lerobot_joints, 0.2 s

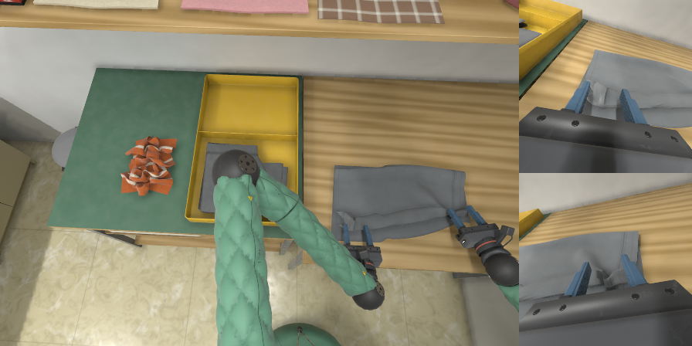R joints 35 55 -53 117 -162 33 -135, 795 -205 69, 81 44 -37, 48 -88 0, 55. L joints 88 30 -126 134 8 -112 129, 615 109 69, 89 27 -37, 29 -96 0, 55. Torso joints 641. Base. Camera 333 332 1046, 34 13 -93, 35 -94 -1
{"right_j1.pos": 34.8, "right_j2.pos": 54.6, "right_j3.pos": -52.6, "right_j4.pos": 117.0, "right_j5.pos": -161.8, "right_j6.pos": 33.2, "right_j7.pos": -135.1, "right_grip.pos": 50, "left_j1.pos": 87.6, "left_j2.pos": 30.0, "left_j3.pos": -125.5, "left_j4.pos": 134.0, "left_j5.pos": 8.5, "left_j6.pos": -111.8, "left_j7.pos": 129.0, "left_grip.pos": 50, "t1.pos": 640.6, "forward.pos": 0.0, "left.pos": 0.0, "turn_left.pos": 0.0}

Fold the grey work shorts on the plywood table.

{"right_j1.pos": 31.8, "right_j2.pos": 54.9, "right_j3.pos": -49.7, "right_j4.pos": 118.8, "right_j5.pos": -161.4, "right_j6.pos": 33.9, "right_j7.pos": -136.5, "right_grip.pos": 50, "left_j1.pos": 87.2, "left_j2.pos": 29.4, "left_j3.pos": -125.4, "left_j4.pos": 135.2, "left_j5.pos": 8.6, "left_j6.pos": -113.6, "left_j7.pos": 129.4, "left_grip.pos": 50, "t1.pos": 640.1, "forward.pos": -0.2, "left.pos": -0.1, "turn_left.pos": 0.0}
